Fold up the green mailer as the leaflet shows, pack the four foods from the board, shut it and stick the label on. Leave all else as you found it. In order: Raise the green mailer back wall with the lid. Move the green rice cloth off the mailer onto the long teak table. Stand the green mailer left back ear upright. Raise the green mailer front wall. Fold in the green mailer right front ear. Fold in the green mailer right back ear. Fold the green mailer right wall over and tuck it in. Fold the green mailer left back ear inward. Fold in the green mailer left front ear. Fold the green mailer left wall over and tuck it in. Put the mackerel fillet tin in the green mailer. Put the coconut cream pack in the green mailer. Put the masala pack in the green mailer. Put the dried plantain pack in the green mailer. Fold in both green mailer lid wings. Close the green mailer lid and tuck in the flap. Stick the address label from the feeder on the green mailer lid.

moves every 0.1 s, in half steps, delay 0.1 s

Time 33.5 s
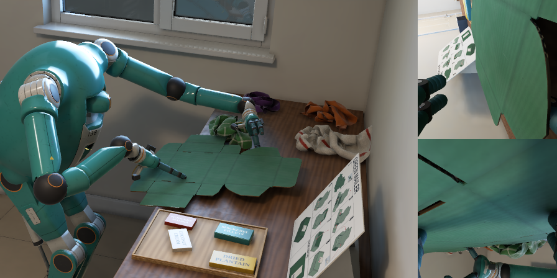C523 R484729708561559553433504574126t500424646i512572647m488574647e407701615 L565712739517524405520594528088t500554645i512448647m488448647e483693815

R507502507507500523500t500502500 L491484504500508488500
R504514505505500515500 L492486502499508490500
R501524503t500504501i500501499 L491484504499508487500
R499526502t500505502 L481472507498514477500t500498501
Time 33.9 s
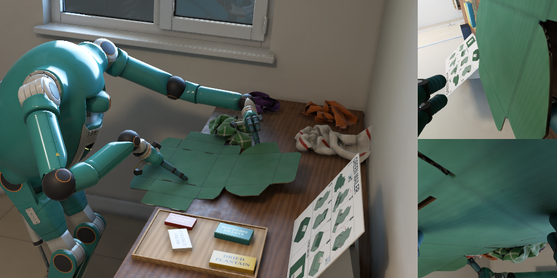C523 R485728710554564554433494574126t500421644i512574647m488574647e413698615 L562708739513523404530592526089t500554645i512448647m488448647e483692815

Rt500506502 L474460512498520470500
Rt500507503 L471454512496524465500
Rt500508503 L466452512498524463500t500496500
Rt500509504 L462452511499522464500
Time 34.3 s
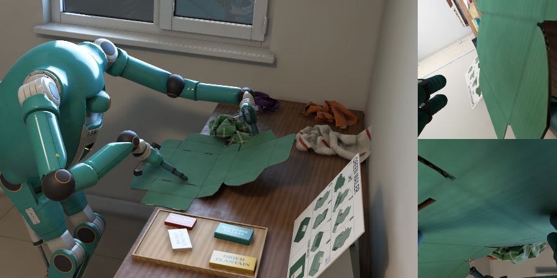C523 R485729710556564553433496574126t500421643i512574646m488574647e413699616 L556700742503519402554582517090t500555646i512448647m488448647e482691818

L456454513502522463500
Rt500510504 L448454514506518461500t500496500
Rt500510504i500500501 L439456513509516460500t500496500
Rt500510504i500499501 L433464516509516460500
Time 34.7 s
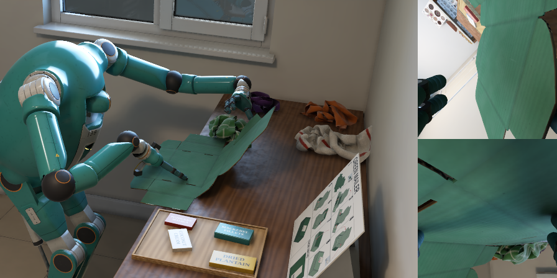C523 R485729709556564553433496574126t500422644i512575646m488574647e413699616 L545690745495522403578562510088t500554645i512448647m488448647e480690826

Rt500510504 L429472519509516460500t500496501
Rt500510504i500497501 L425482521509516460500
Rt500510504 L419492522508518462500e461506551
Rt500511504i500496502 L416504524508518462500e453510551
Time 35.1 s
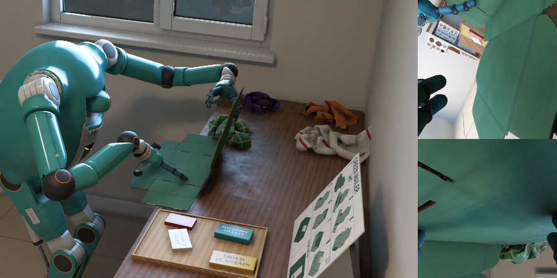C523 R485729709555564554433496574126t500423645i512576646m488574647e413699616 L528685749491531405594535503087t500552646i512448647m488448647e473689839

L412514527508518462500t500498500e447510554
Rt500511504 L408524529506518464500e438512556
Ri500495502 L408532529505516465500e433516552
L418542528503516469500
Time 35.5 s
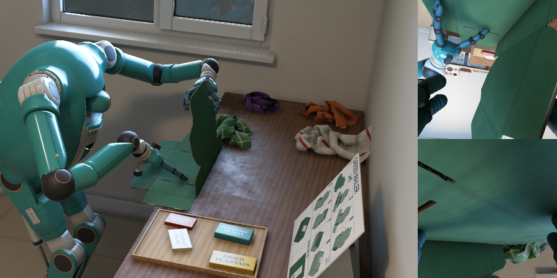C523 R485729709555564554433496574126t500424645i512576646m488574647e412698616 L508689755490539409599507491086t500552646i512448647m488448647e462691851

Ri500494502 L429548526504514472500t500499500
Rt500512505 L434552522504514474500t500500499
L442548520503512476500
Ri500494502 L466528512501508487500
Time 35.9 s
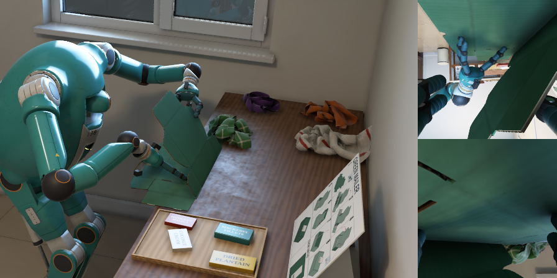C523 R485729709555564554433496574126t500424645i512575646m488574647e413699616 L491699761489544411597485481087t500553645i512448647m488448647e447695860

R499520502t500512504 L500502500500502500500
Rt500513504 L542472486499494516500
L572448477498488529500
Ri500494502 L588442473495484535500
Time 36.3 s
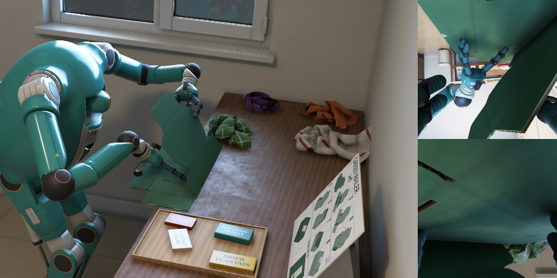C523 R485729709555564554433496574126t500424645i512575646m488574647e413699616 L494697760489543411598489482087t500552645i512448647m488448647e446695860

L593450476494482536500t500500501
L599460482494484539500
L605472488494484539500
L606486501493482541500
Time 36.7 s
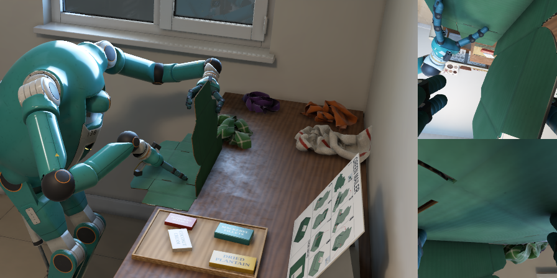C523 R485729709556564553433496574126t500425645i512574646m488574647e413699616 L515686755488536408598517494087t500553646i512448647m488448647e463690851

Ri500494502 L605498514492480542500
L604508526492480542500
L600520533492480542500
L585544538493482541500
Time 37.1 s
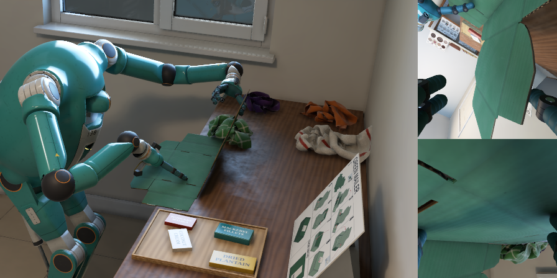C523 R485729709556564553433496574126t500425645i512574646m488574647e413699616 L538686759491527404588548506087t500553646i512448647m488448647e474687840

L563564538497486534500
L532564525514494519500t500501500
Rt500513503 L505558510534502503500
L490554501543506492500
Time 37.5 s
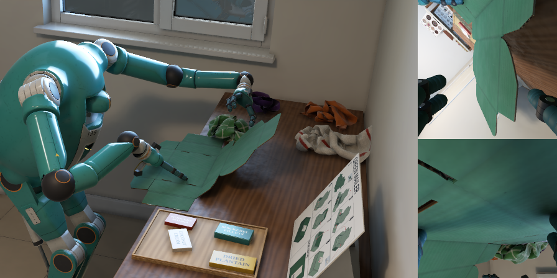C523 R486729709556564553433496574126t500425645i512574647m488574647e412699616 L549698765493531405576564515087t500553646i512448647m488448647e479686832

L481554493547510490500e502486508
Rt500513504 L479552492550512489500e504484505
Re501496498 L479552492551512487500e506480502
L479552492549512486500
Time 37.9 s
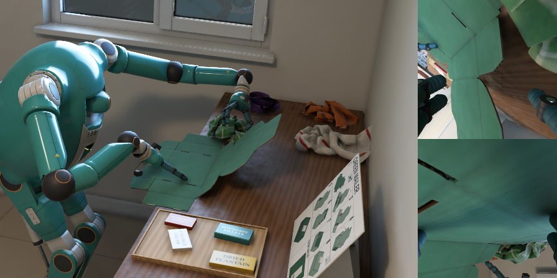C523 R486729709555564554433496574126t500425645i512574647m488574647e413699616 L544711765490563423582549529088t500553646i512448647m488448647e480682833

Rt500513505 L479550489549512486500
Rt500513505i500495502 L477554488550512489500
L480548490544512490500
L489528495525506494500
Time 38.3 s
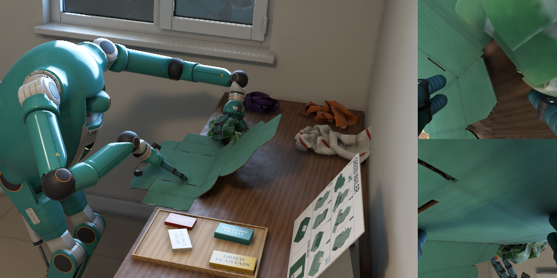C523 R486729709556564553433496574126t500425645i512574647m488574647e413698615 L539722763492587452589528536088t500553646i512448647m488448647e482678832

L498510499508502498500
L502502501
hold
L501492498t500505500i500495500m500495500
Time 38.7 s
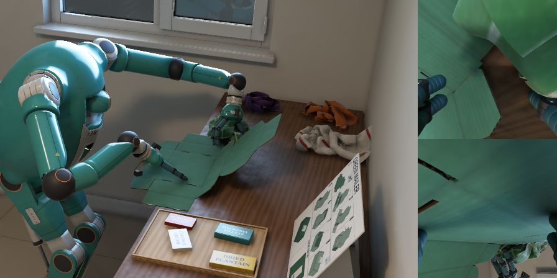C523 R486729709556564553433496574126t500425645i512573647m488574647e413698615 L538725763493591459590524536088t500553646i512448647m488448647e483677831

Ri500496502 L500456500t500511500i500489500m500489500
L498422503501504498500
L495426518507512497500
L492446538513520494500
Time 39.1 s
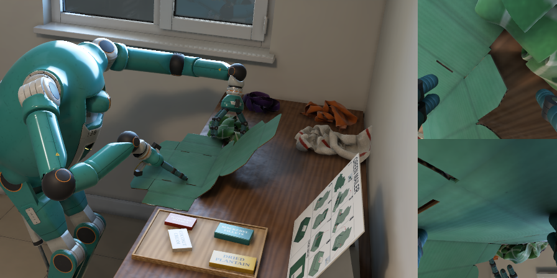C523 R486729709556564553433496574126t500425646i512574647m488574647e413698615 L538713764493591460591522534107t500563646i512439647m488439647e484673832

Rt500512504 L492466554517528492500
Ri500496501 L492478564521532490500
L492482568522534488500
Rt500511504 L491482570522536488500
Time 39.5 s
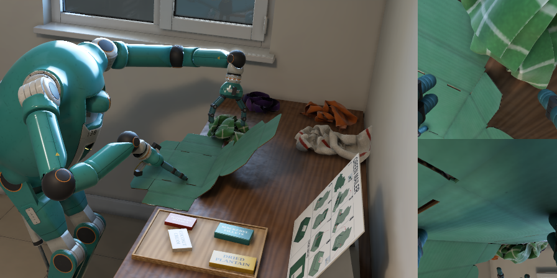C523 R486729709556564554433496574126t500425646i512573647m488574647e413698615 L536706777492596475598512516109t500564646i512438647m488438647e483665835

L492482568521536490500
Ri500497501 L490484567521536490500
L490484567522536488500
L491486563521532490500
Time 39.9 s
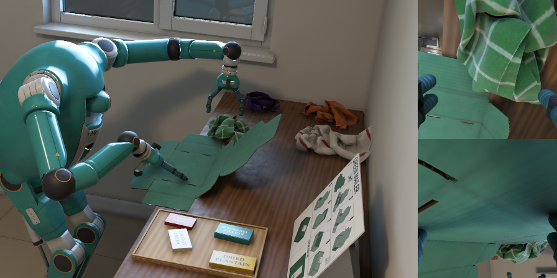C523 R486729709556564554433496574126t500425646i512573647m488574647e413698615 L533702793497600492599502489109t500564646i512438647m488438647e479660842

Rt500511504 L496492536512518496500
L500498512
R498520503t500511504i500498501
hold
Rt500510504
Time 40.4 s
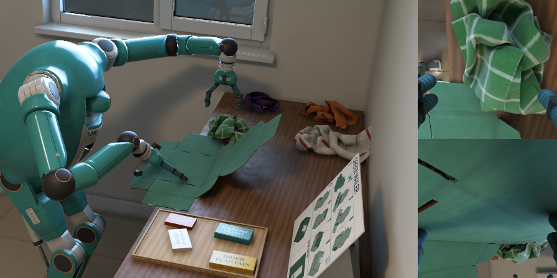C523 R486729709556564553433496574126t500425646i512573647m488574647e413698615 L532700799500600500598500478109t500564646i512438647m488438647e477657846

hold
L503504499
Rt500509503
hold
L503502499
Rt500508503i500499501
Ri500499500 Lt500499500
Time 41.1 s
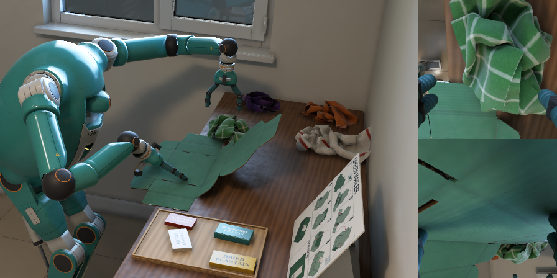C523 R486729709556564553433496574126t500425646i512573647m488574647e413698615 L532700799500600500598500478109t500564646i512438647m488438647e477657846

L508526498t500490500i500509500m500509500
Rt500508502 L520564494t500488500i500511500m500511500
Rt500508502 L523586493500500500500t500490500i500511500m500511500
L519584496t500494500i500511500m500511500
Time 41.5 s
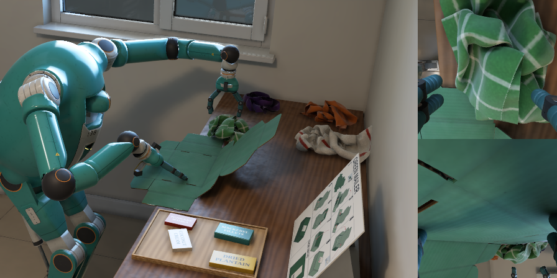C523 R486729709556564553433496574126t500425645i512573647m488574647e413698615 L535709799499600500598501478092t500555646i512446647m488446647e478660844

Rt500508503i500499500 L512574496t500496500i500511500m500511500
L506562499t500495500i500511500m500511500
L502542501t500493500i500512500m500512500
Ri500500501 L502518501t500492500i500512500m500512500
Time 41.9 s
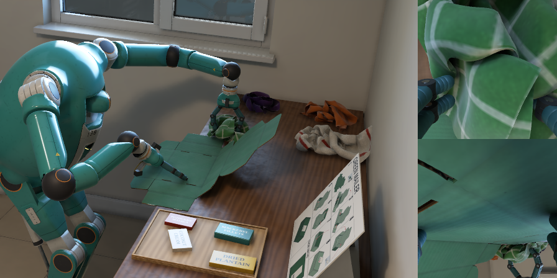C523 R486729709556564553433496574126t500424645i512573646m488574647e413698615 L537724798500600500598500478074t500549646i512458647m488458647e478667843

Lt500491500i500512500m500512500
L501502498t500492500i500512500m500512500
Lt500489500i500512500m500512500
Lt500488500i500506500m500506500
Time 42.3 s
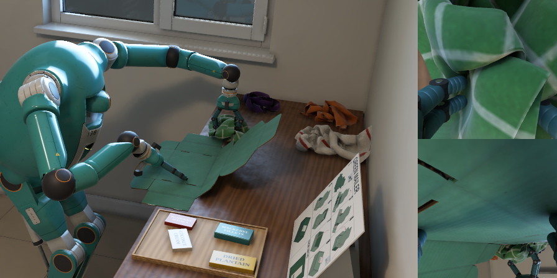C523 R486729709555564554433496574126t500425645i512574647m488574647e413698615 L537725798500600500598500478050t500540646i512472647m488472647e478668843

Lt500488500i500506500m500506500
Lt500487500
Lt500497499i500505499m500505499
Ri500500499 Lt500494498i500509498m500509498
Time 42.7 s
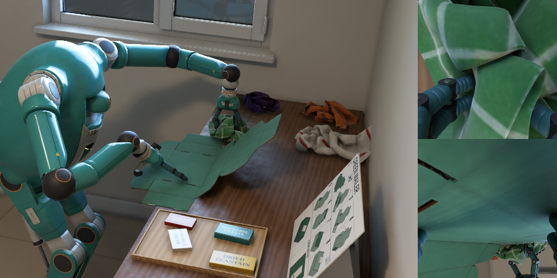C523 R486729709555564554433496574126t500425645i512574647m488574647e413698615 L537725798500600500598500478029t500525646i512479647m488479647e478668843

Lt500491496i500512497m500512497
Lt500491497
hold
Lt500498500i500502500m500503500
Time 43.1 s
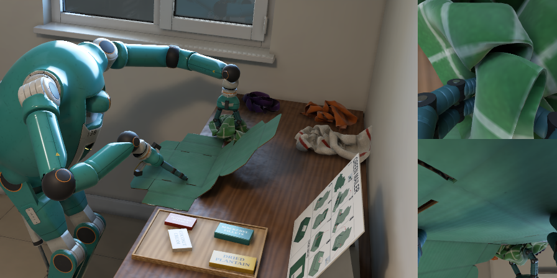C523 R486729709556564553433496574126t500425645i512574646m488574647e413698615 L537725798500600500598500478013t500519643i512489645m488488645e478668843

Lt500500501i500500501m500502500
Lt500502501m500501500
Ri500500501 Lt500502501i500500501m500501500
Li500500501m500500501
Lt500501501i500499501
Rt500509504
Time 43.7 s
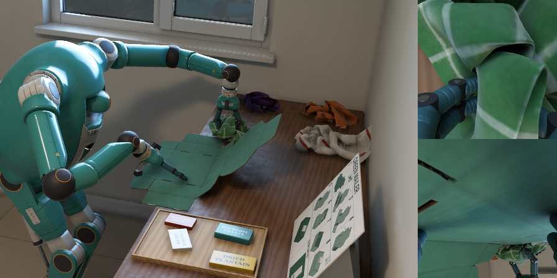C523 R486729709556564553433496574126t500425645i512574647m488574647e413698615 L537725798500600500598500478015t500521644i512489646m488488646e478668843

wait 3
Rt500508503 Lt500498500i500501500m500502500
Lt500495499i500504499m500504499
Lt500491497i500507497m500507497
Rt500507502i500500499 Lt500491497i500507497m500508497
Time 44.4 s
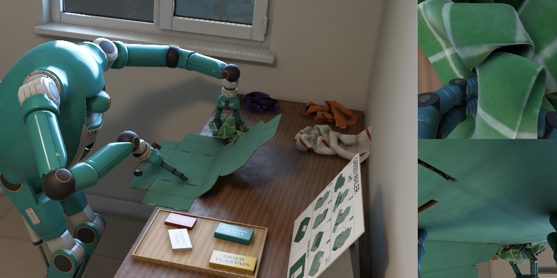C523 R486729709556564553433496574126t500425646i512574647m488574647e413698615 L537725798500600500598500478013t500519645i512490646m488489647e478668843

Li500506498
Lt500495499
Li500504499m500505499
Rt500507503
Lt500495498i500505498
Lm500506498
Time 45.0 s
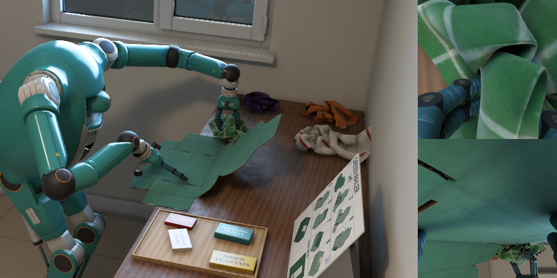C523 R486729709556564553433496574126t500425646i512574646m488574647e413698615 L537725798500600500598500478003t500514644i512494645m488493646e478668843

Ri500500501 L505500503
L514494516i500505499
L522486528
L529486533
Rt500506502 L534490531t500494498
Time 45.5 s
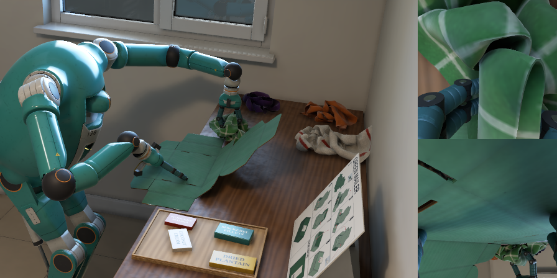C523 R485729709556564554433496574126t500425646i512574647m488574647e413698615 L539723801500600500598500478002t500514644i512495645m488494645e478667843

L542494527501500498500
L548498521
L552502519i500505498m500505498
L548506518
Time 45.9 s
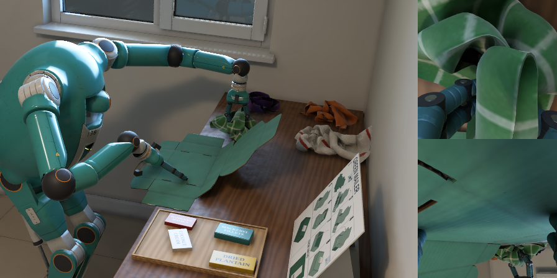C523 R485729709555564554433496574126t500424645i512574647m488574647e413698615 L548722807500600500598500478002t500514644i512495646m488495645e481666839

Ri500500499 L538514515
L528520508
L515516502
L506506502
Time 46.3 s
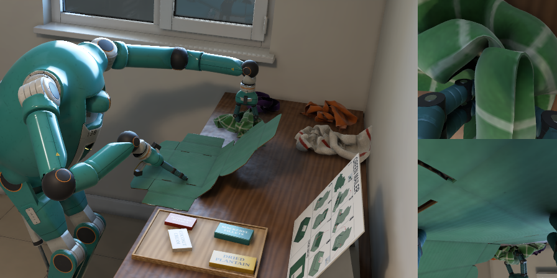C523 R485729709555564554433496574126t500424645i512574646m488574647e413698615 L556724810500600500598500478002t500514644i512495646m488495645e485667831

hold
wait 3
Ri500500501
Lt500498499i500500499m500501499
Lt500514503i500482503m500482503
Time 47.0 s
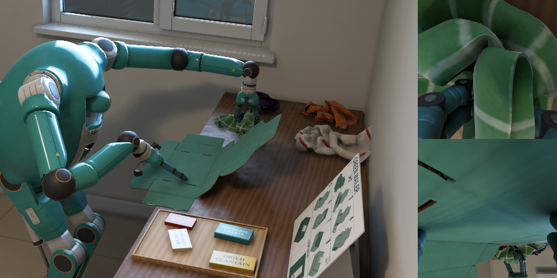C523 R485729709556564554433496574126t500424645i512574646m488574647e413698615 L556725811500600500598500478002t500514644i512495646m488495645e485667831

Lt500532503i500464503m500467503
Lt500537502i500459501m500462502
Lt500527499
Ri500501500 Li500482498m500480498
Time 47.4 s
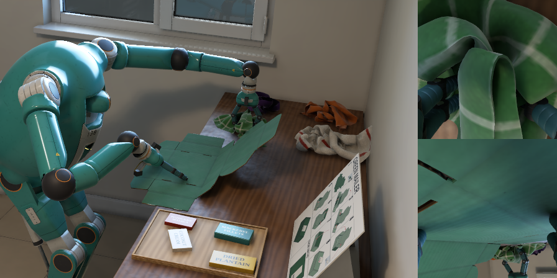C523 R485729709555564554433495574126t500424645i512574647m488574647e413698615 L556725811500600500598500478066t500545647i512461649m488463649e485667831

hold
hold
hold
Ri500500499
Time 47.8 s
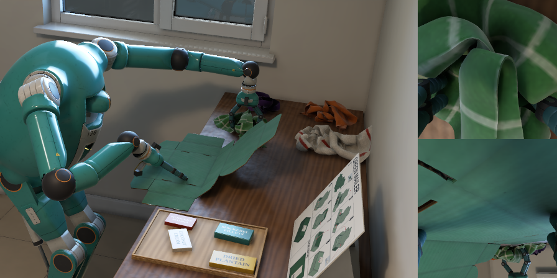C523 R485729709555564554433496574126t500424645i512574647m488574647e413698615 L556725811500600500598500478087t500553645i512449647m488449647e485667831

hold
hold
Rt500507503
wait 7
Rt500506502 L501486498
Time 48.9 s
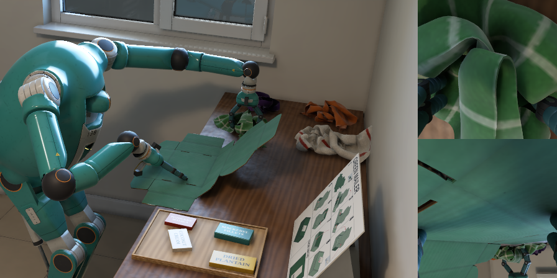C523 R485729709556564553433496574126t500424646i512574646m488574647e413698615 L556725811500600500598500478087t500553645i512449647m488448647e485667831

Ri500500501 L501456498
L500430496
L499422494
L494422487499498502500
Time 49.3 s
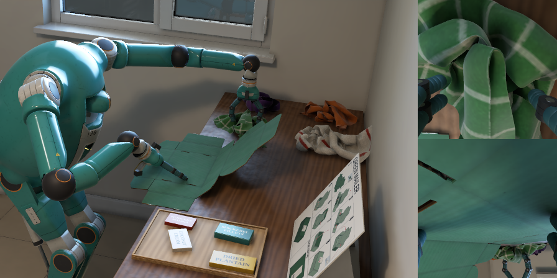C523 R485729709556564553433496574126t500424645i512574647m488574647e413698615 L556716810500600500598500478087t500553645i512449647m488448647e485663831

Ri500499500 L488426474498494503500
L481448455492488505500
L472482432485476509500
L467510417481468511500
